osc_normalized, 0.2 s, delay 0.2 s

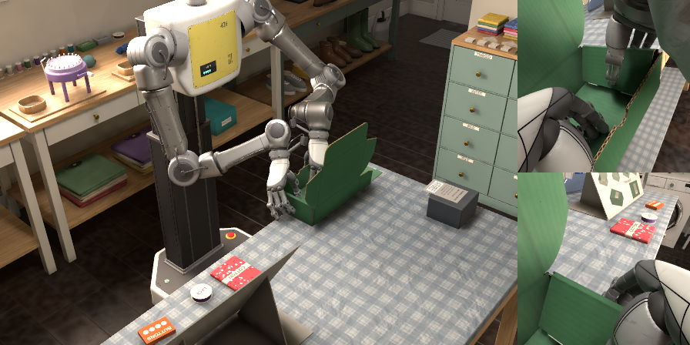R 561 -124 917, 43 18 -89, 17 -98 -12, 38, tips 14 22 134, 25 77 135, 6 76 135, -12 116 129. L 505 14 903, -21 -14 -97, -79 60 9, 75, tips 11 -3 134, 25 -94 136, 7 -95 133, -9 -87 130. Base. Camera 1544 -1327 2059, -57 61 -55, 74 67 -4

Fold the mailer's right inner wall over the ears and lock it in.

[0.005, -0.019, -0.009, 0.003, 0.005, -0.004, 0.54, 0.001, 0.029, -0.003, -0.002, -0.016, -0.002, 0.000, -0.020, 0.000, 0.000, 0.000, 0.000, 0.000, 0.000, 0.000, 0.000, 0.000, 0.000, -0.45, 0.000, 0.000, 0.000, 0.000, 0.000, 0.000, 0.000, 0.000, 0.000, 0.000, 0.000, 0.000, 0.000, 0.000, 0.000]
